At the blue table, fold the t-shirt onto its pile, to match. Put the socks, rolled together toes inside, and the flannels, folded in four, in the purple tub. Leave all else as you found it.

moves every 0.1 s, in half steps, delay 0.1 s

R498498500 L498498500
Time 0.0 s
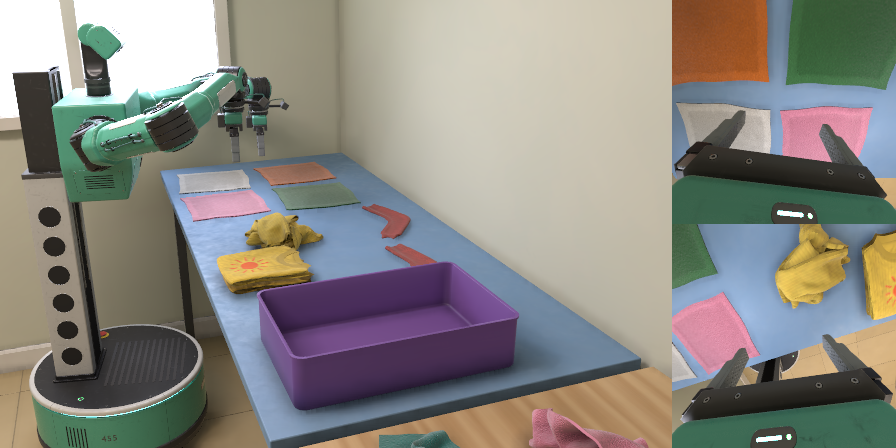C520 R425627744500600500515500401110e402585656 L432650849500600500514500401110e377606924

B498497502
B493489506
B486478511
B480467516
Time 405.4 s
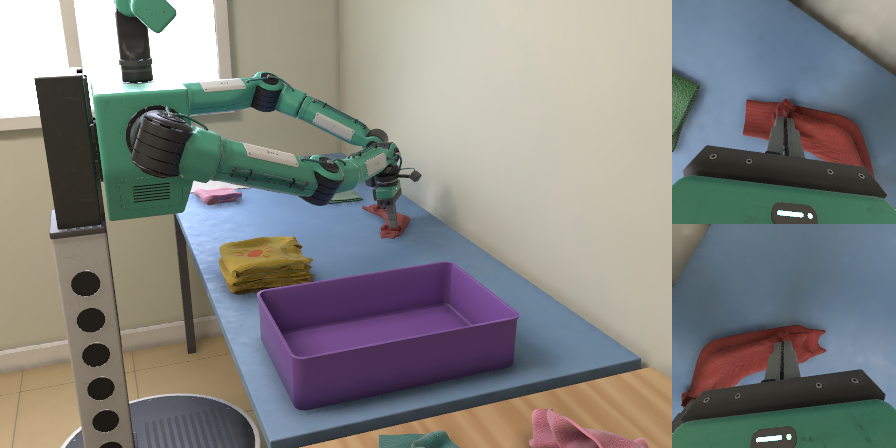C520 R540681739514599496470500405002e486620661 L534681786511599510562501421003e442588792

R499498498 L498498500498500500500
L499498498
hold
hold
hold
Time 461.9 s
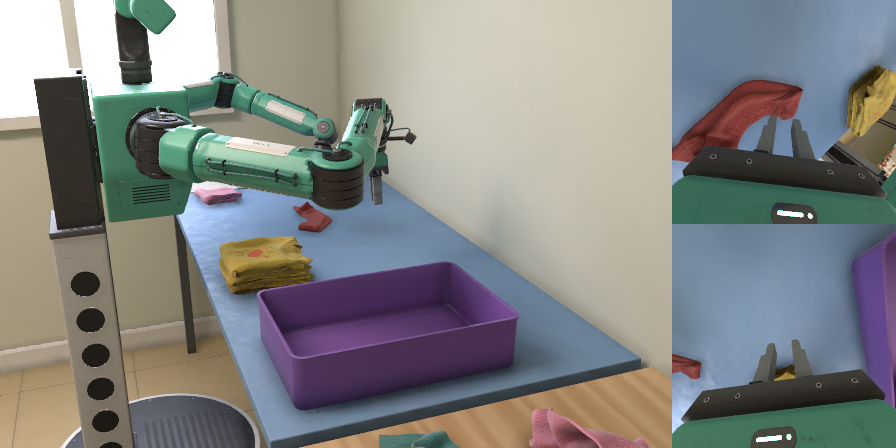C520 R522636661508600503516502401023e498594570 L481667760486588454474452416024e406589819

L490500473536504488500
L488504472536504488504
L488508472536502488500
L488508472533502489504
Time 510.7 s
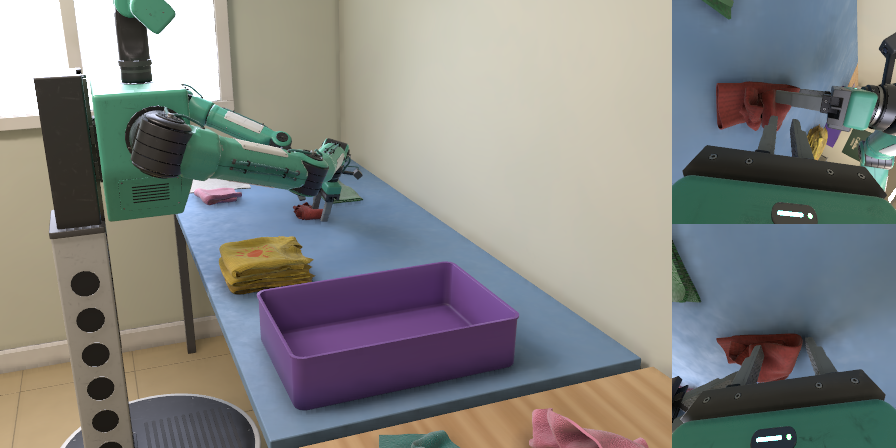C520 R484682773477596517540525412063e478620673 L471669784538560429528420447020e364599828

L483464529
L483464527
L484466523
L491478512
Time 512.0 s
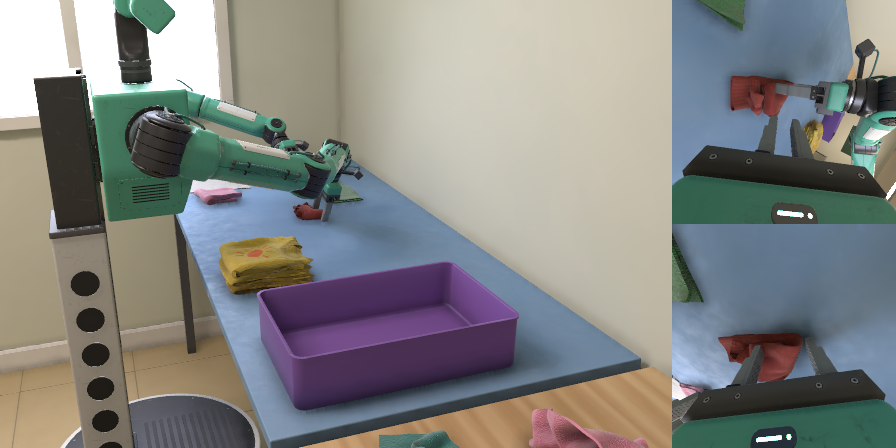C520 R484682772476595521539529413063e480621669 L467661791538560429528420447020e358596828

R499492496510500502500
R499492496512500503500
R501494494512502503500
R499494496512502503500
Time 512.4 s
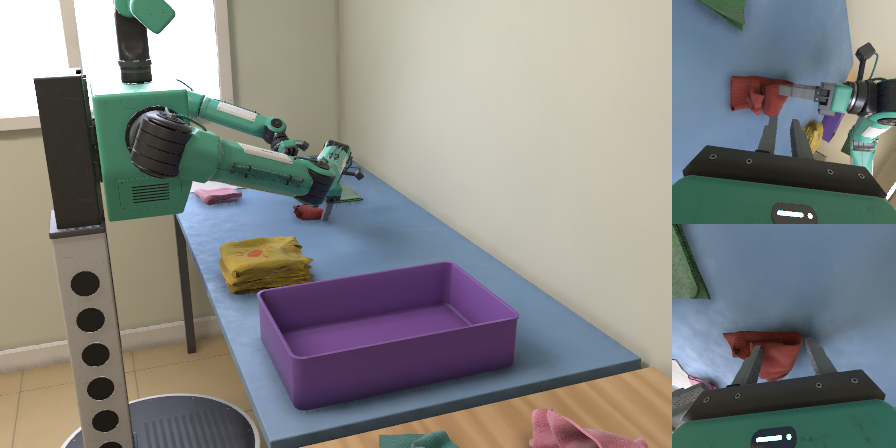C520 R485681772474592529538537415063e483624664 L467661791538560429528420447020e358596828

R499494496514500503500
R499494498513500505500
R499494498513500505500
R499496498516500504500
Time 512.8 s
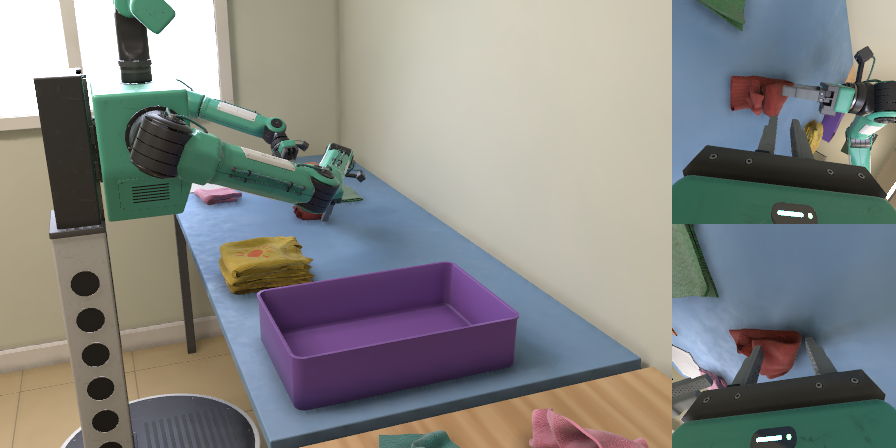C520 R485680771472589537537546419063e484627659 L467661791538560429528420447020e358596828

R497496497516502504500
R493496496512504501500
R482498496509506498500e506508483
R479498495503510495500
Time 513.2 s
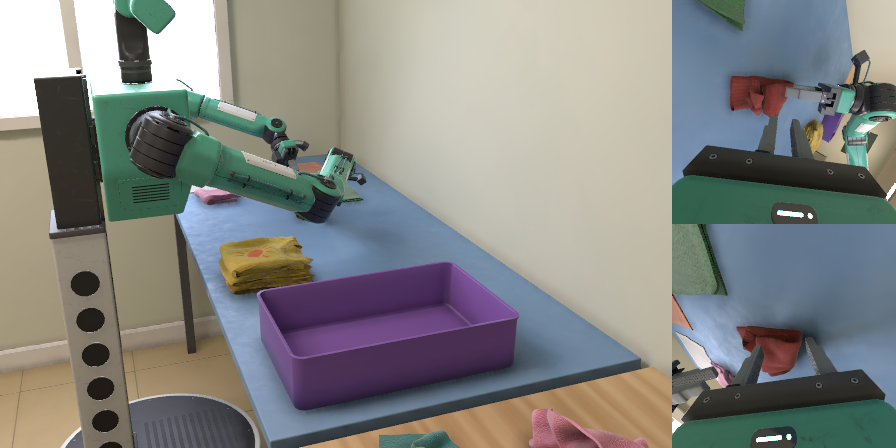C520 R484680771472584546534554423063e485631653 L467661791538560429528420447020e358596828

R476498496499510494500
R484498498494506492500
R492498500489502493500
R496500501487500493500
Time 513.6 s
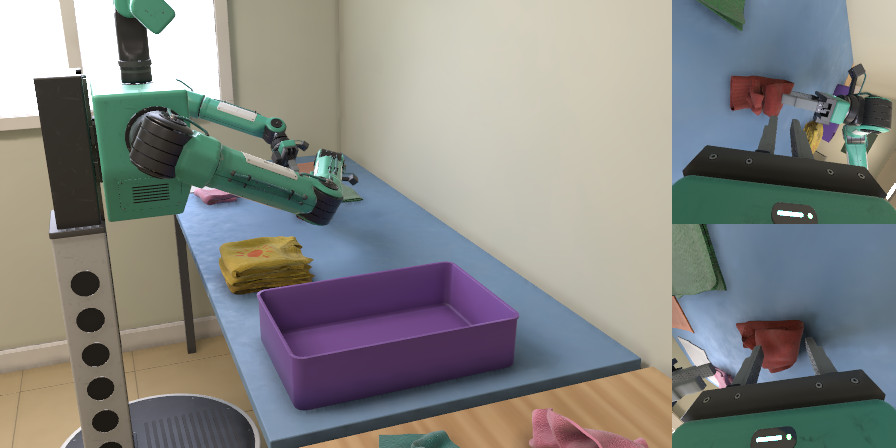C520 R480679771479586546533550420063e486629654 L467661791538560429528420447020e358596828

R498500500487500493500
R498500500487502493500
R497502497487502493500
R496502499489500493500
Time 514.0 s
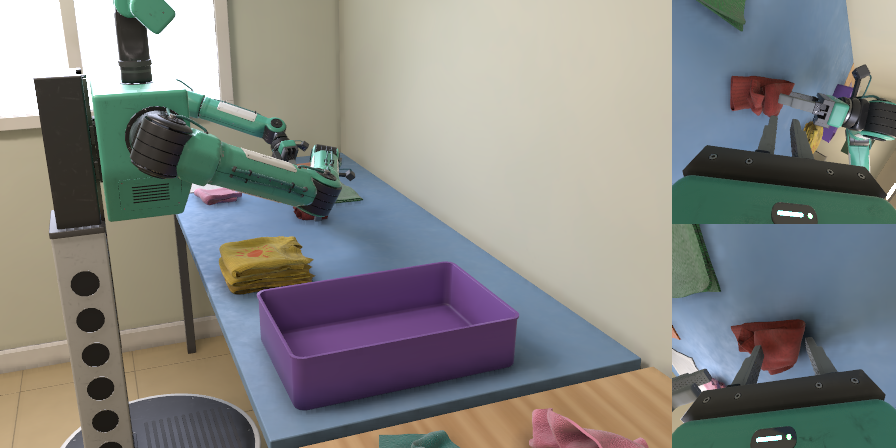C520 R479680772483591537534541415063e485626659 L467661791538560429528420447020e358596828

R498502500491500494500
R498502500491500496500
R499502498491502496500
R499502498491502494500
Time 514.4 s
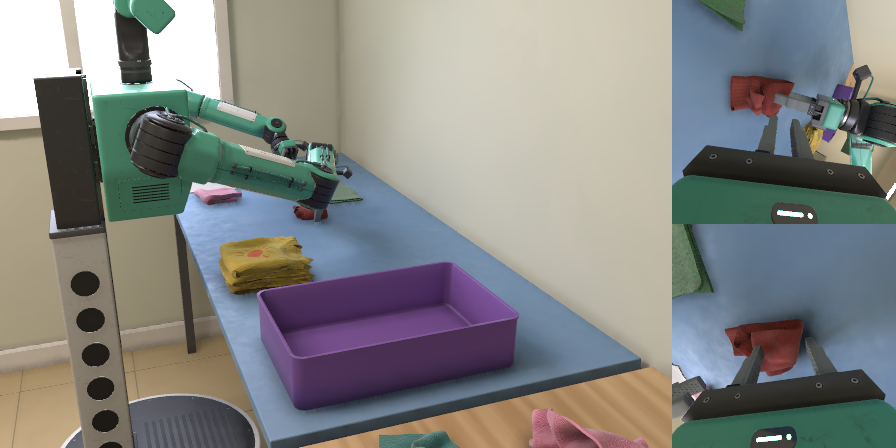C520 R479681772487594530536533412063e483624663 L467661791538560429528420447020e358596828

R499502498491500494500
R497502497493500496500
R499502498495500497500
hold
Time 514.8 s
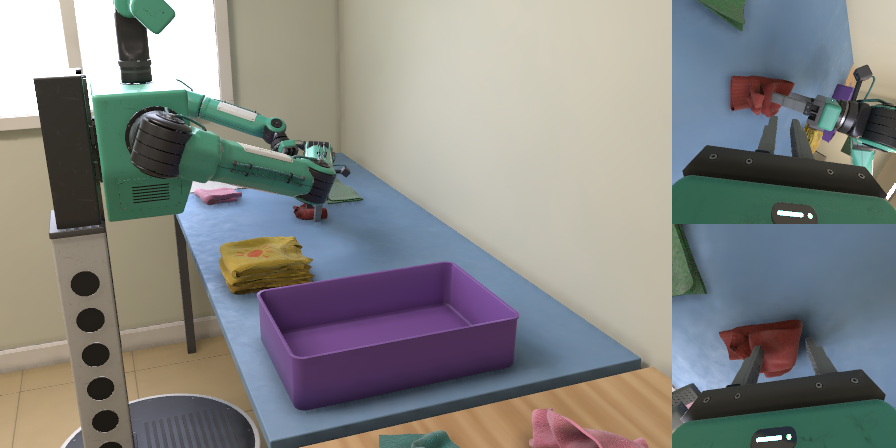C520 R479682772491597524536526410063e482622666 L467661791538560429528420447020e358596828

hold
hold
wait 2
R498500500
hold
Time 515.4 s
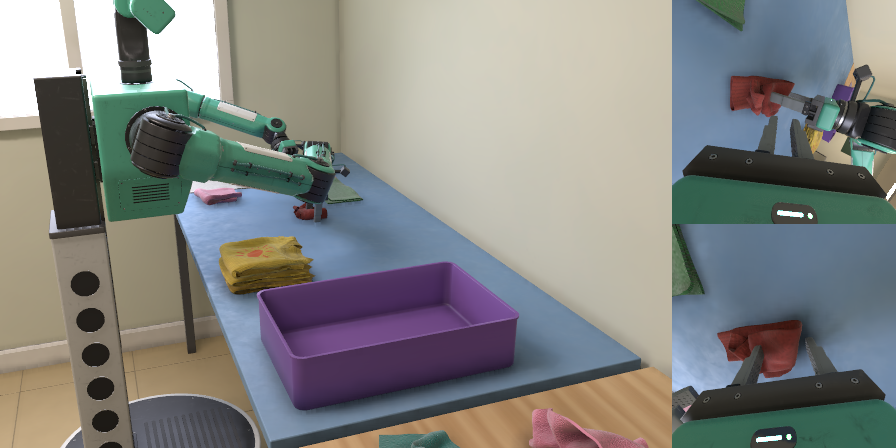C520 R479683772491597524536525410063e482622666 L467661791538560429528420447020e358596828

R499502498
R498502500500500500494
R495502503501500502500
R495500505505500503488
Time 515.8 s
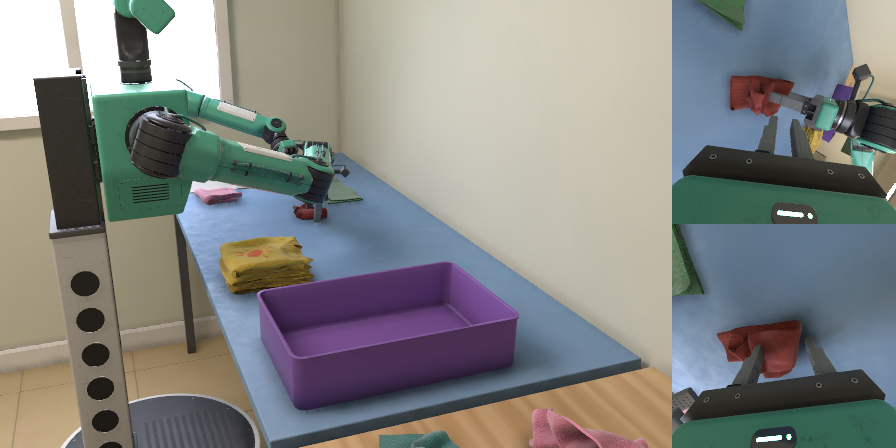C520 R479683773491597524536526410057e481622667 L467661791538560429528420447020e358596828

R497498505506500501500
R497498505506500501490
R495498505506500501490
R497498503506500501494
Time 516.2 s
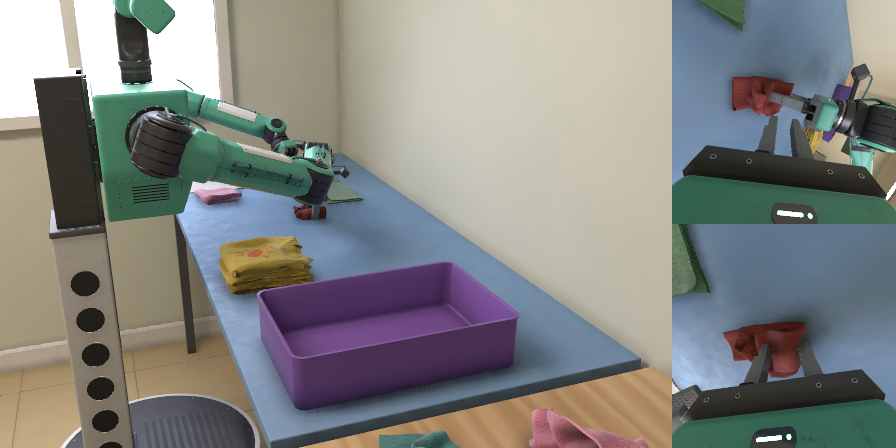C520 R478683774489595528536530411040e481624666 L467661791538560429528420447020e358596828

R497498505506500501500
R495498505506500501492
R495496505503500503500
R497496505503500503493
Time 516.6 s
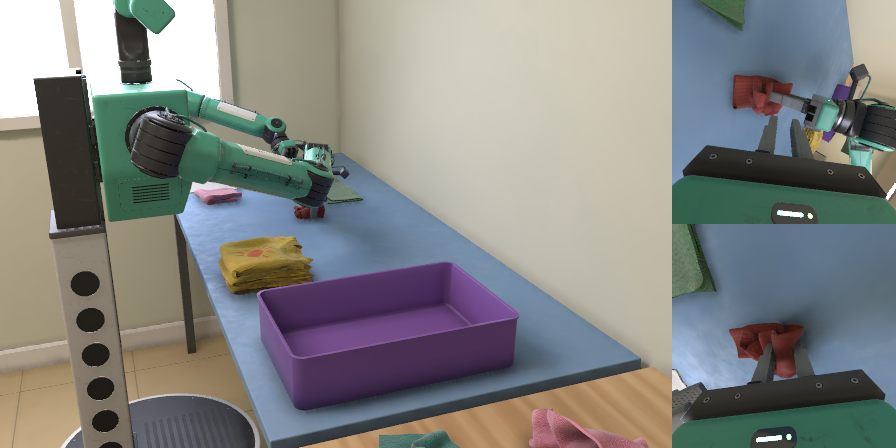C520 R478683776488594531535534413026e481625666 L467661791538560429528420447020e358596828

R494498507506500501500
R495498505506500501491
R497496503506500501500
R497498503504500501492
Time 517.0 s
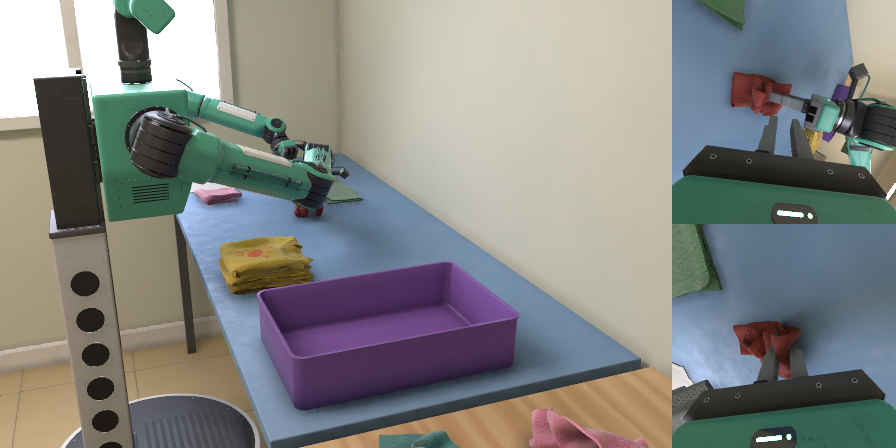C520 R477682777486593535535538414016e481626666 L467661791538560429528420447020e358596828

R498500501504500501500
R498500500506500501493
R498500500505500503493
R498500500503500503493
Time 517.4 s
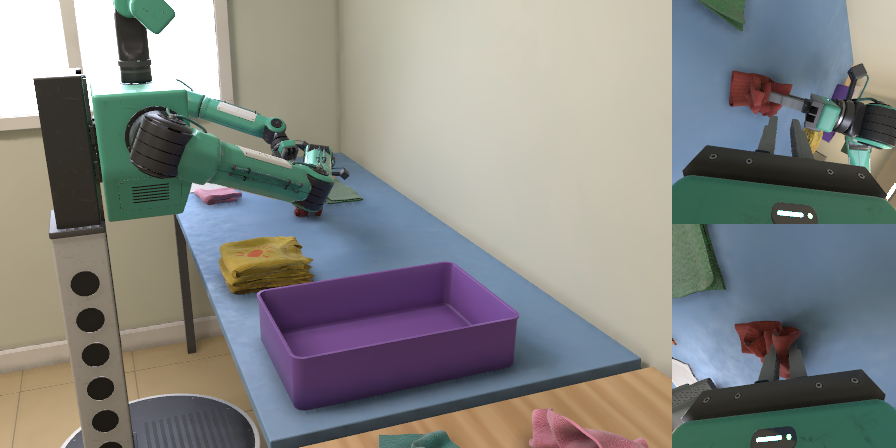C520 R477682778485591538534541415013e481627665 L467661791538560429528420447020e358596828

hold
hold
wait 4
R498486500
R498476500
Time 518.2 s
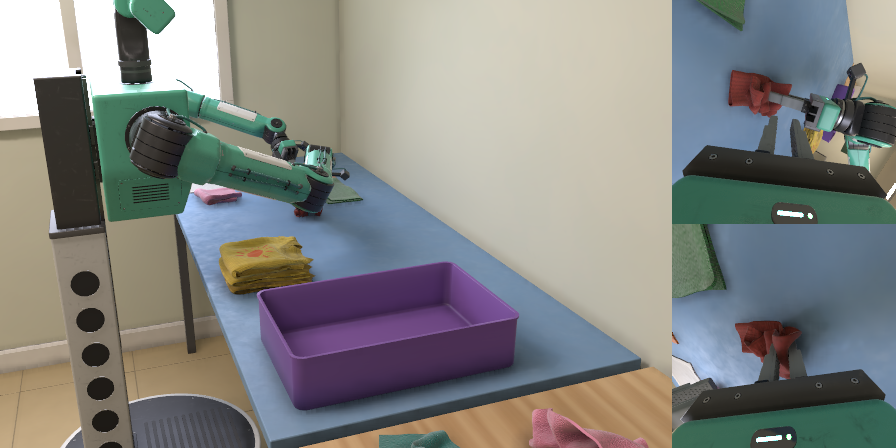C520 R477682778485591538534541415013e481627665 L467661791538560429528420447020e358596828

R498466500
R499458498
R499452496500498500500
R499448494499496498500
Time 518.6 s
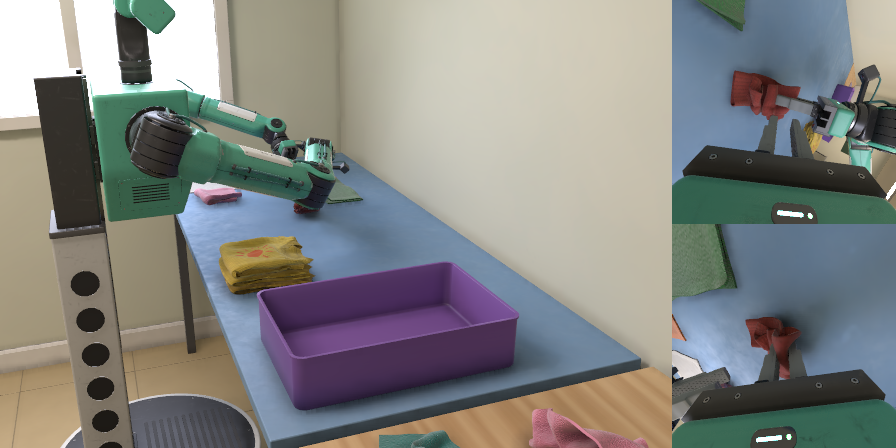C520 R477675778485591538534541415013e482623665 L467661791538560429528420447020e358596828

R501446488497494497500
R504448484496494499500
R505452481496496499500e515468499
R506454477496496499500
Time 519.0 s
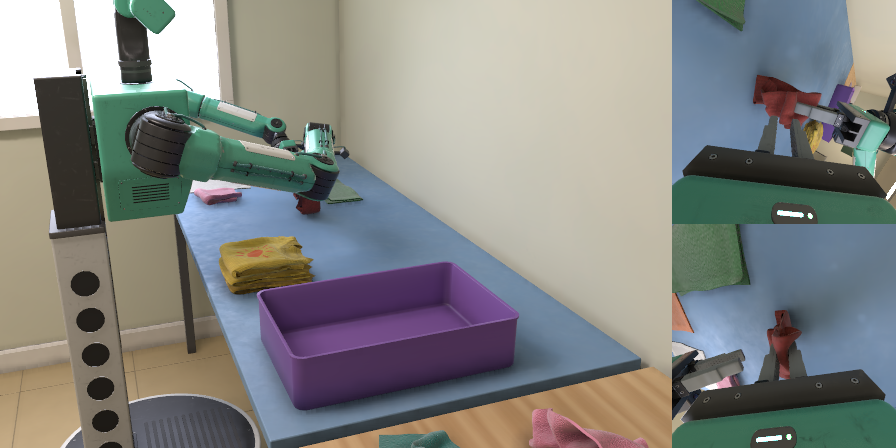C520 R477664776485593535538538416013e486617664 L467661791538560429528420447020e358596828

R507460473497494497500
R507466471498494500500
R508472473498496500500
R506478477
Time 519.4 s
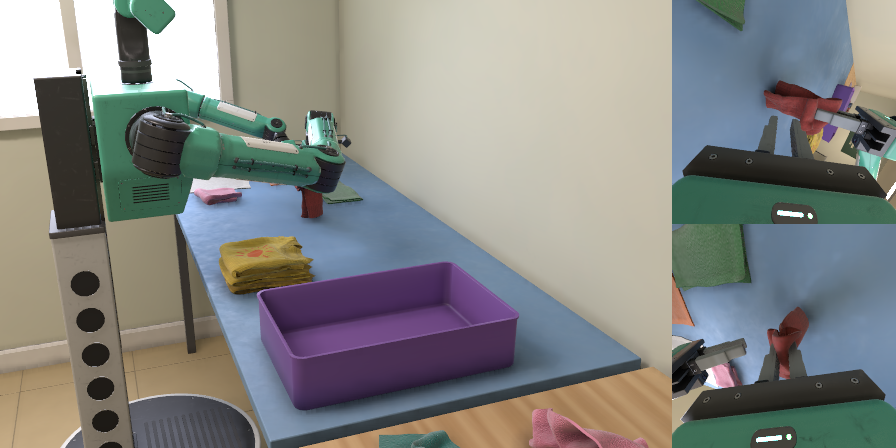C520 R479656771485594532541535416013e489613661 L467661791538560429528420447020e358596828

R504488484500498500500
hold
R499498498
hold
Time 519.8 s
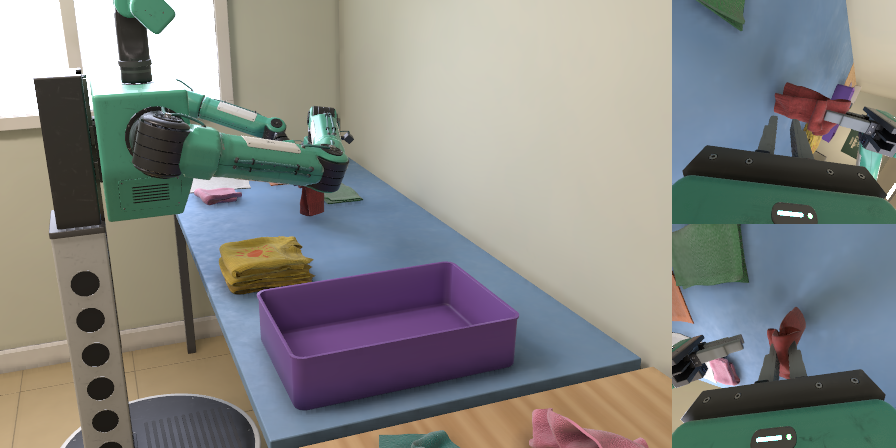C520 R480654768484594531542535416013e490613659 L467661791538560429528420447020e358596828

hold
hold
hold
hold
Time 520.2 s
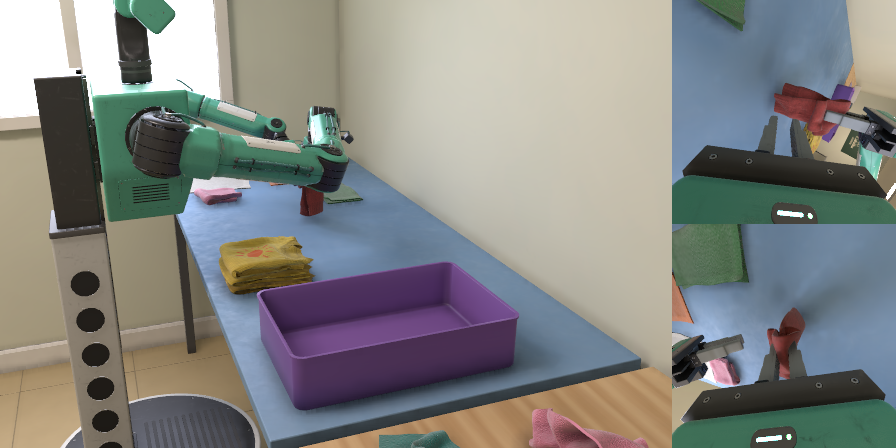C520 R480654768484594531542535416013e490613659 L467661791538560429528420447020e358596828

hold
hold
hold
hold
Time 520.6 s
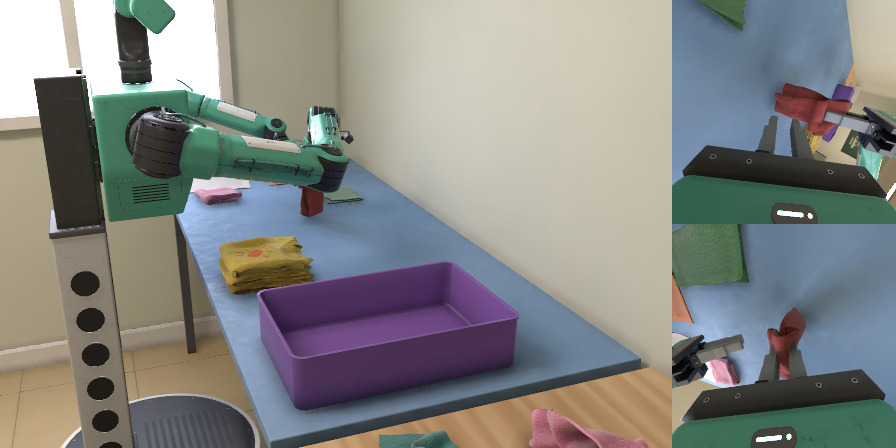C520 R480654768484594531542535416013e490613659 L467661791538560429528420447020e358596828

hold
hold
hold
hold
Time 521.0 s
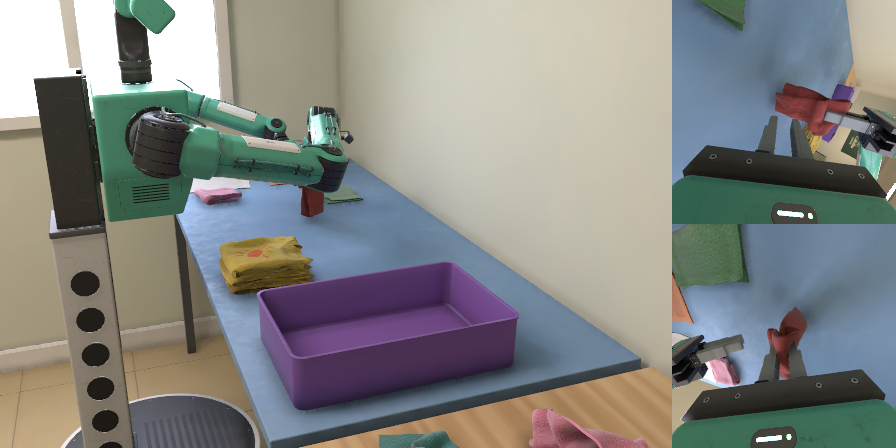C520 R480654768484594531542535416013e490613659 L467661791538560429528420447020e358596828

hold
hold
hold
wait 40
R504486484500496498500
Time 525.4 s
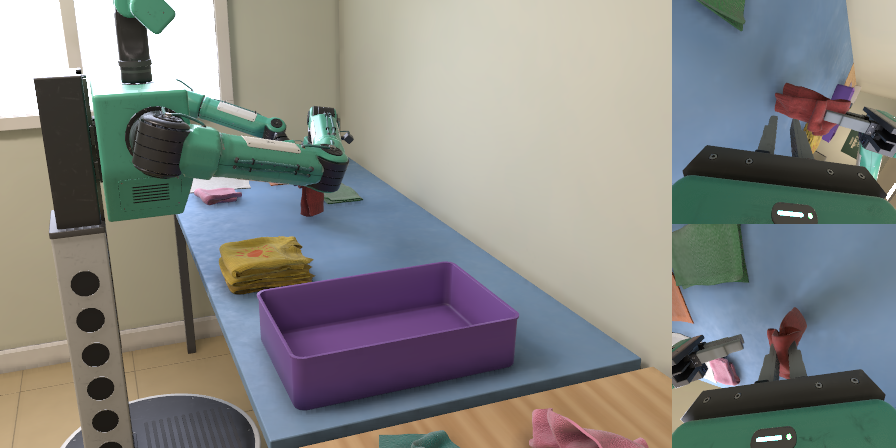C520 R480654768484594531542535416013e490613659 L467661791538560429528420447020e358596828

R509474471499492498500
R514466466498492500500
R515466464498492500500
R515464463499490498500
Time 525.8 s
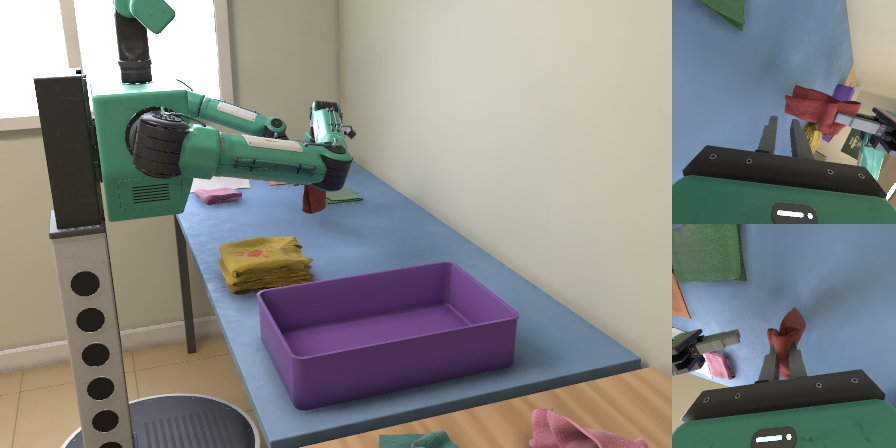C520 R483648762484594529547533418013e493610655 L467661791538560429528420447020e358596828

R516464459499490498500
R519462455498490500500
R519460453498490500500
R520460451497488497500e518474469
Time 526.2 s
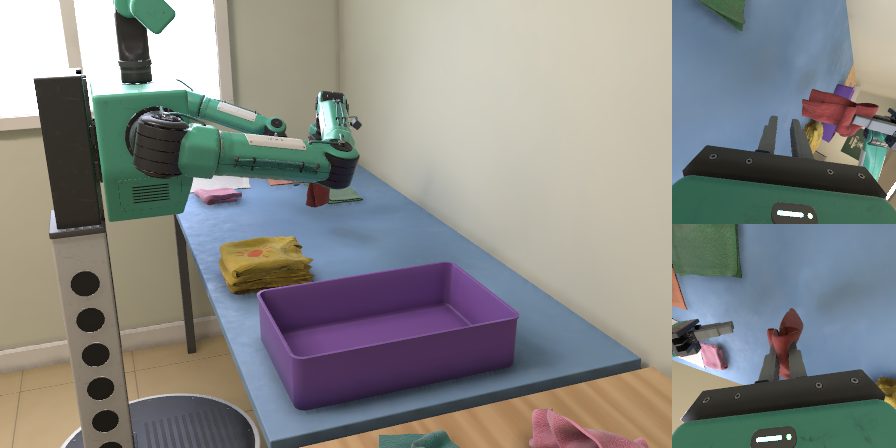C520 R487640753483595527553531421013e497607648 L467661791538560429528420447020e358596828

R519462447497488497500e518474467
R520464443496488499500e517478465
R520468441498486500500
R521470437499486498500
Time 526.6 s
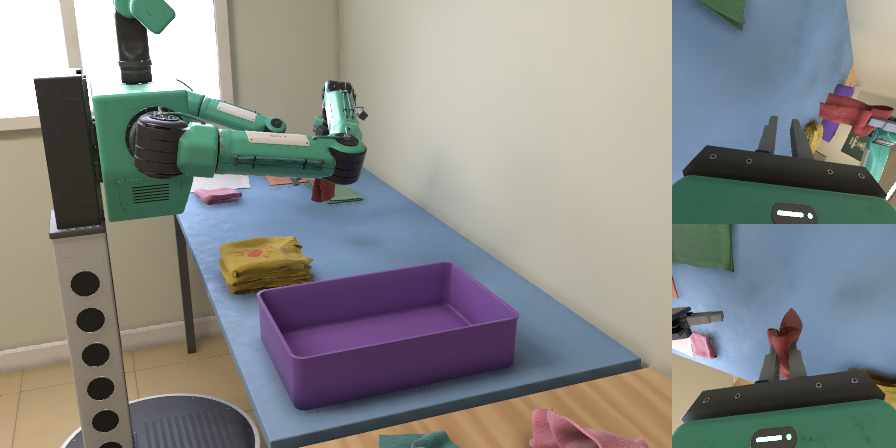C520 R492632741482596523560529426013e501602639 L467661791538560429528420447020e358596828

R522474433499486498500
R523476429499484498500
R524476427498482500500
R524476426498482500500
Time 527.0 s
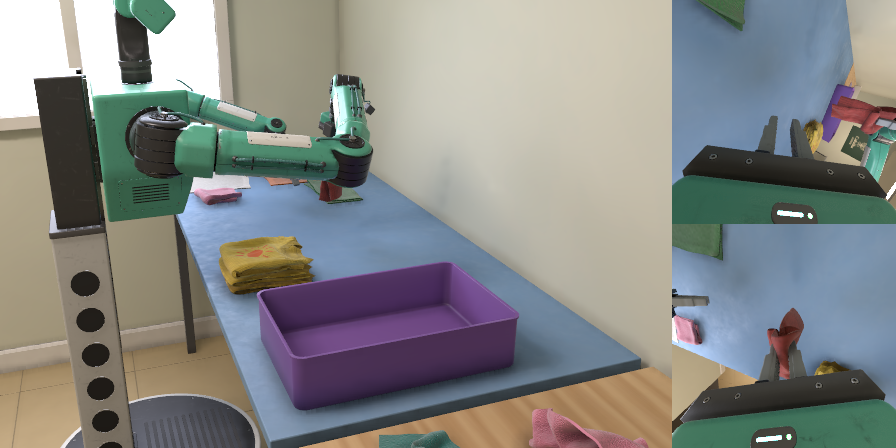C520 R497627727481596520569527433013e504600627 L467661791538560429528420447020e358596828

R525478422499482498500
R526478418499482498500
R524478415499482498500e505488435
R525480411499482498500e503486435
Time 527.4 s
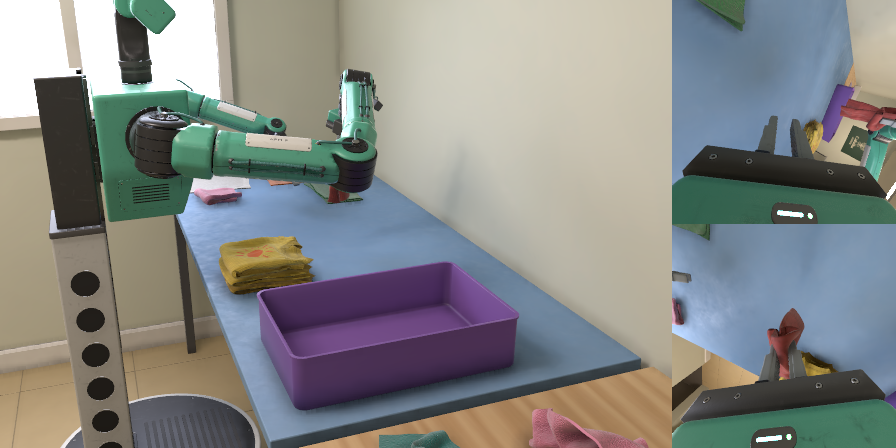C520 R503623709481597516577525442013e506598613 L467661791538560429528420447020e358596828

R527480412498480500500e501476428
R528482410498480500500e499462428
R528482408499480498500
R527484406499480498500e491476428
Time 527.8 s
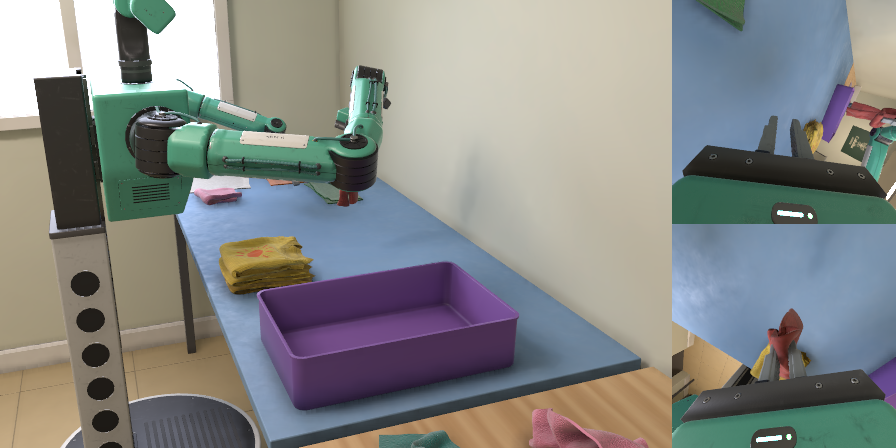C520 R509619690480597512585523453013e506593596 L467661791538560429528420447020e358596828

R527486406499480498500e487466425
R527488406499480498500e483476426
R527490406499480498500e481490434
R527492406498480500500e477478433 Le510496500
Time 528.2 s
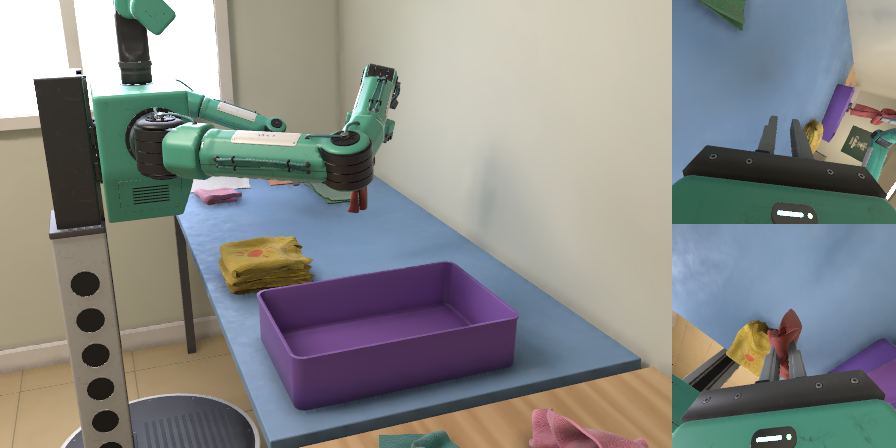C520 R515617670481598508591521465013e502588579 L467661791538560429528420447020e358595828

R526496408498480500500e476478437
R526496408500480498500e474492438
R525498403500478498500e471498440
R522500400499478498500e470500444
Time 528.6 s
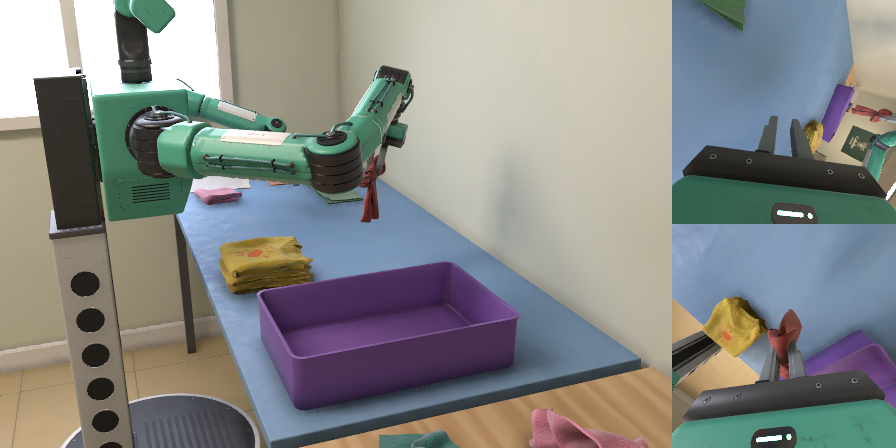C520 R521616649480598505596520479013e496585565 L467661791538560429528420447020e358596828

R520500400499478498500e465486440
R520502400500476498500e463482442
R520500400500478498500
R517504401500478498500
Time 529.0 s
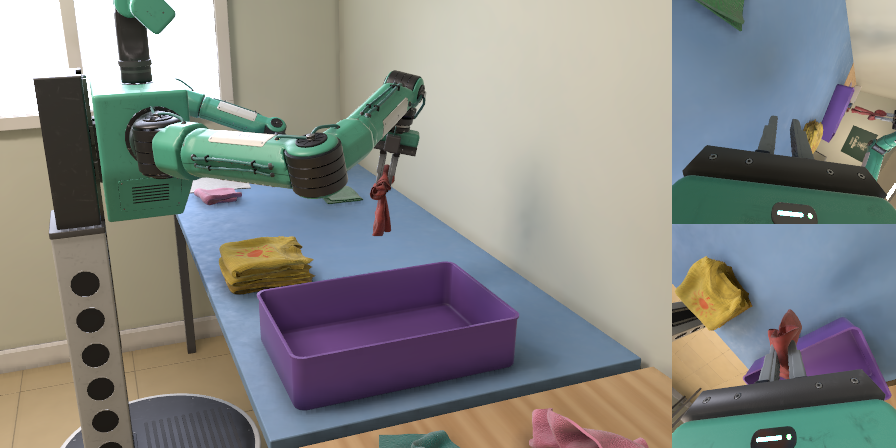C520 R525617628481598502598519495012e487583551 L467661791538560429528420447020e358596828

R516504407500478498500
R512506415498478500500
R511506420498480500500
R509506428499480498500
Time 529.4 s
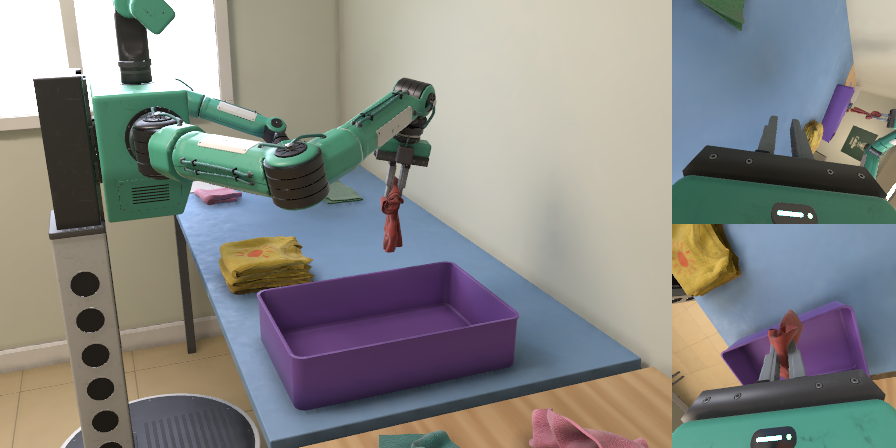C520 R529618609482598498598518510012e479584542 L467661791538560429528420447020e358596828

R507506436500480498500
R507508444500482498500
R505514452500484500500
R504532458500486500500e483504486
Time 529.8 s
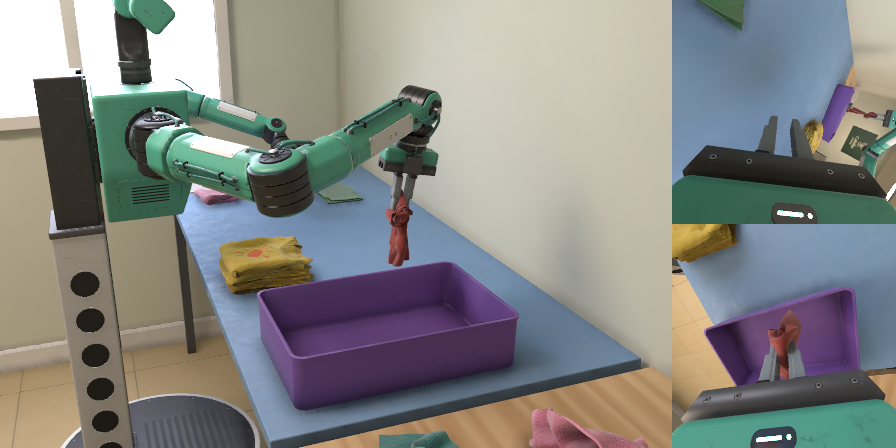C520 R530621596483599496596517523012e474585536 L467661791538560429528420447020e358596828

R503548462500488500500e481506483
R502558467500490500500e485508486
R500562473499492498500
R500560484499492498500
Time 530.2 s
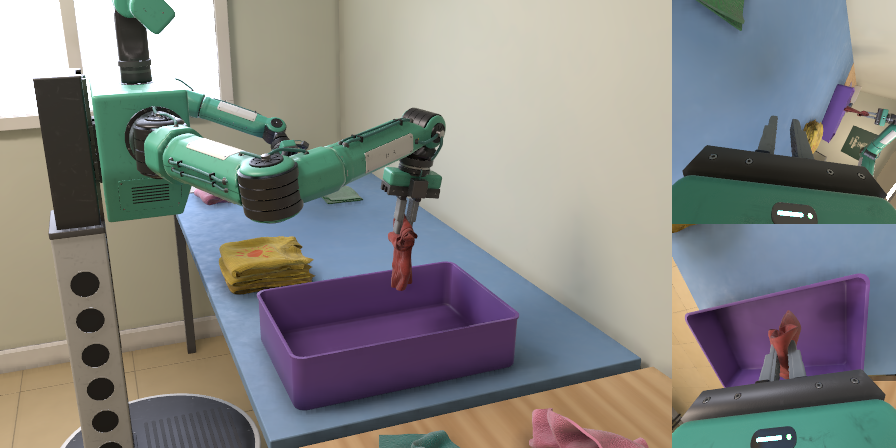C520 R531633589484599495594517530012e470587533 L467661791538560429528420447020e358596828

R499554494500494500500
R498548500
R500546500
R500542500
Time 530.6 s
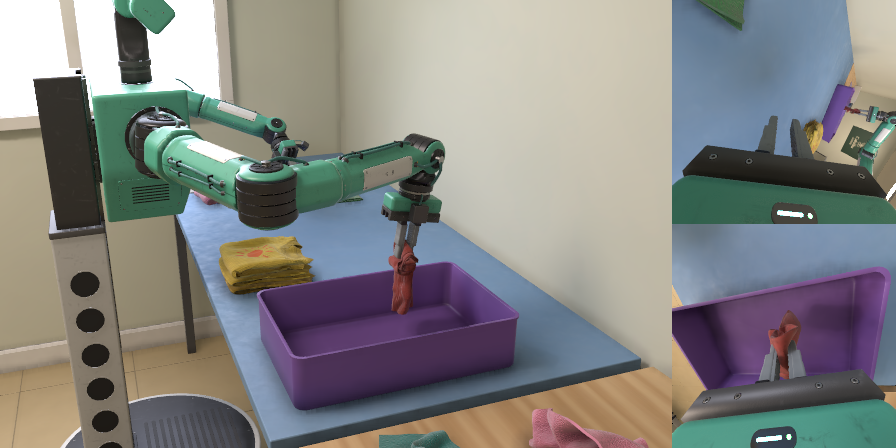C520 R532645588484599494593517532012e469590532 L467661791538560429528420447020e358596828

R498538501
R498522500
hold
R498496500500498500500
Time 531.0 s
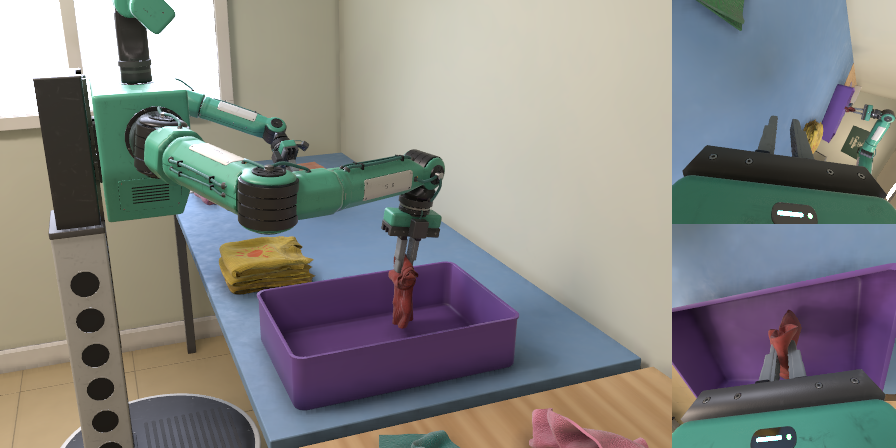C520 R532650588484599494593517532012e469591533 L467661791538560429528420447020e358596828

R498496500
hold
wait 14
R498506501500498502500
R500512502
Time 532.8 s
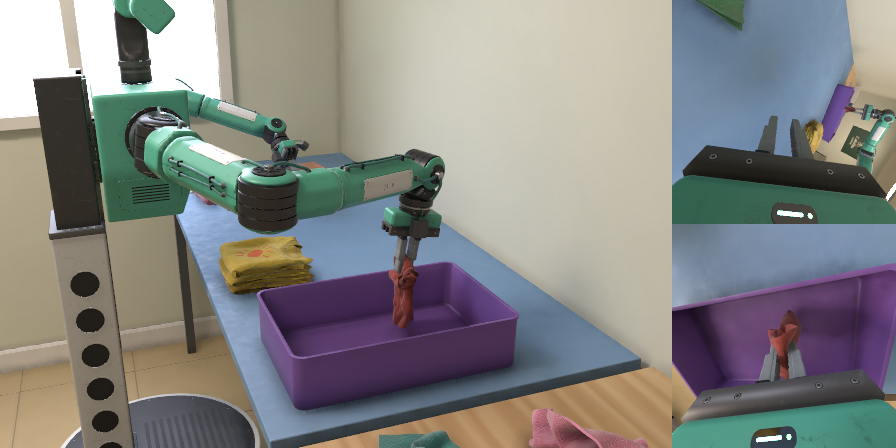C520 R532650588484598494593517532012e470591533 L467661791538560429528420447020e358596828

R501516502499498504500
R503516503499498504500
R503516503
R505518503
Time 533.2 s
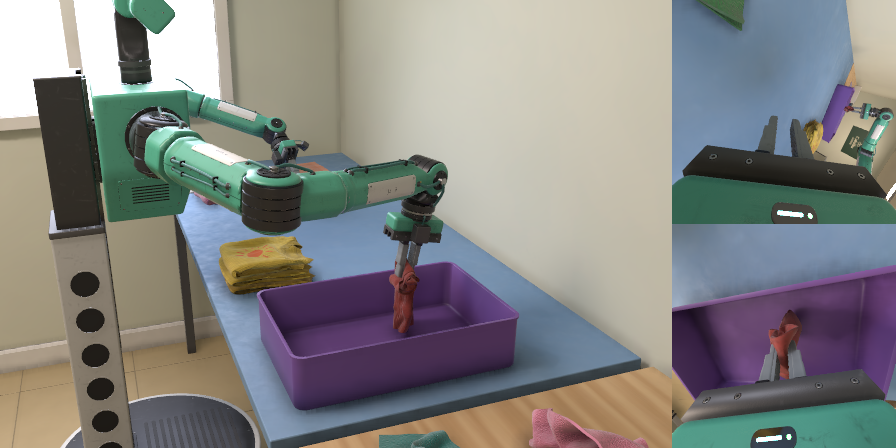C520 R533654589481598493592520533012e472593535 L467661791538560429528420447020e358596828

R511518505
R515518506500500498500
R519518507
R521518507502498499500
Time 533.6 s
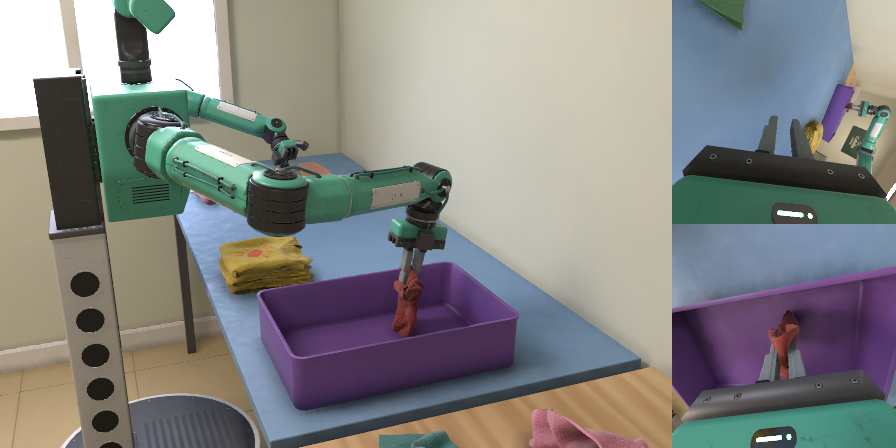C520 R536658590482598493593519533012e474594537 L467661791538560429528420447020e358596828

R522518509503498497500
R521518507
R519516507501500494500e515498514
R517516506502500490500e508500508
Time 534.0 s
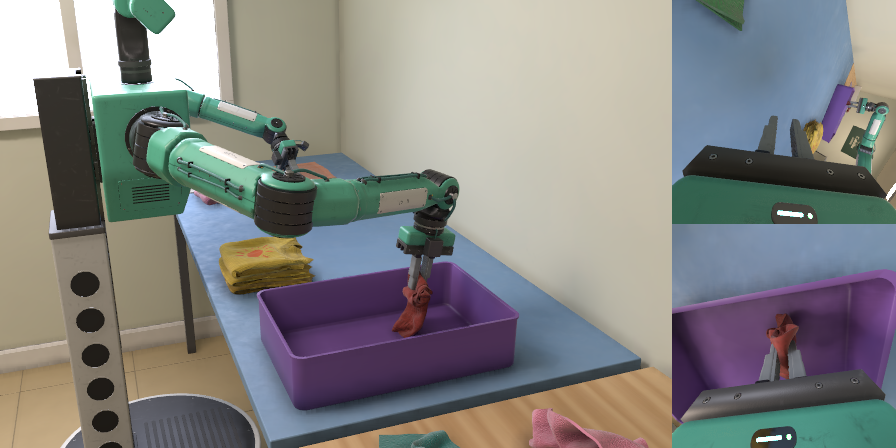C520 R541663592484599495593517533012e477595540 L467661791538560429528420447020e358596828

R515514506503498488500
R515514506505498489500
R515512506505500487500
R515510506505500487500
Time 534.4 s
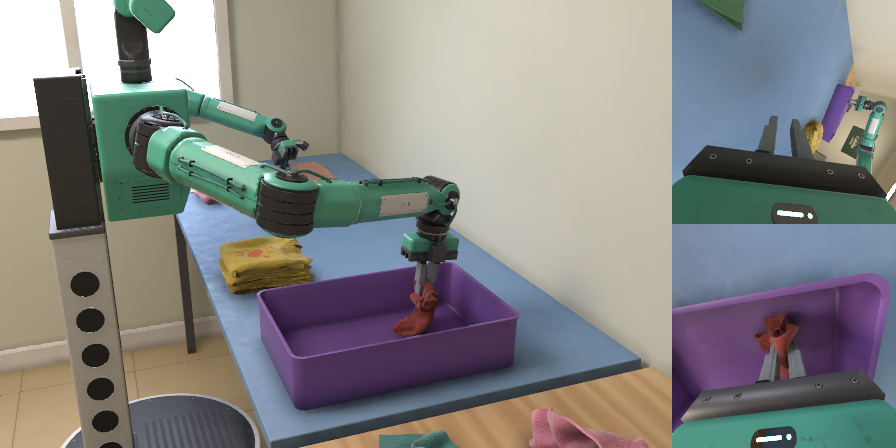C520 R545666594492600497594509533012e476596540 L467661791538560429528420447020e358595828

R511510505505498489500
R508510502505498489500
R506508501505500487500
R504506501505500489500
